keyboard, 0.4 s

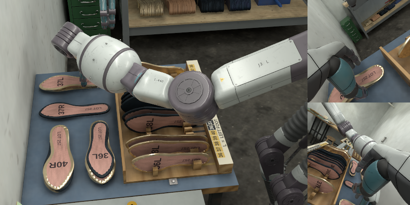R -147 779 1308, 5 91 -42, 12 -42 -90, 36, tips 21 30 154, 30 86 155, 6 86 155. L -240 948 1246, -1 100 3, 9 3 -100, 73, tips 21 -12 153, 30 -105 155, 6 -105 154. Base. Camera 993, 0 66 75, 100 -1 0

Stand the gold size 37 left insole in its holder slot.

L> f25 w1 x10 thumb 0 -5 0 index 0 4 0 middle 0 5 0
